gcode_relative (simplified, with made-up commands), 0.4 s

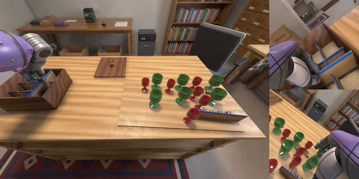R 345 -340 290, 0 0 -100, 100 0 0, 96, tips 15 -12 123, 21 106 124, 4 106 125, -13 107 122. L 556 490 101, -2 7 -100, 3 -100 -7, 0, tips 15 -40 124, 24 -54 125, 6 -54 126, -10 -37 62. Base. Head 0 48. Camera 176 0 457, 67 0 -74, 0 -100 0

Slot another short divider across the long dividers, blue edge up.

T2 G91 G1 X-1.2 Y0.1 Z-8.0
